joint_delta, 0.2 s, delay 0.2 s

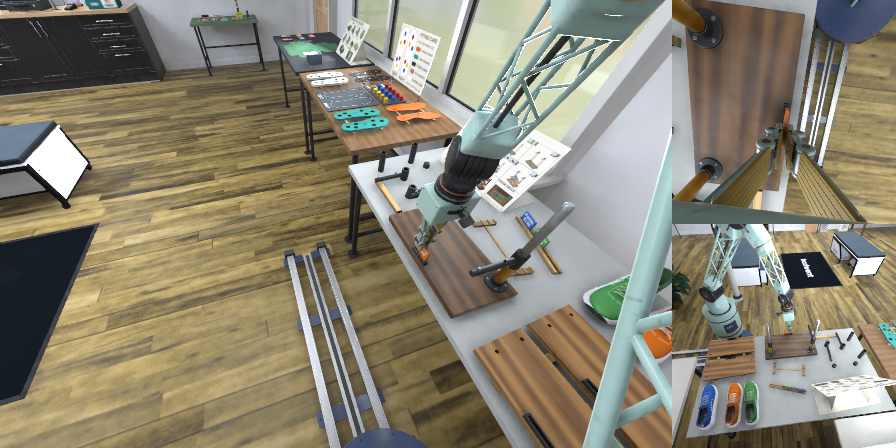R joints -29 34 122 7 19 -32, 604 334 96, 6 8 -99, -81 58 -1, 4. Torso joints 23. Base. Head 37 48. Camera 43 257 731, 53 41 -74, 61 -80 0

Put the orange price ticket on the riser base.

R502504503513493484496 B500500500 E500500
